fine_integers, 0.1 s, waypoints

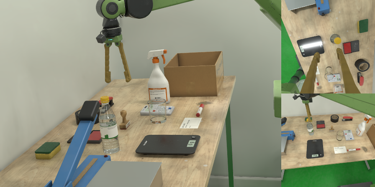R 592 -733 1158, 0 1 -100, 0 -100 -1, 61. Camera 2043 -193 1538, -92 -29 -28, -27 96 -10
59180,-73296,115843,-31348,4,60,6112

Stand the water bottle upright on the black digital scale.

60143,-75073,116003,-31431,7,17,6112
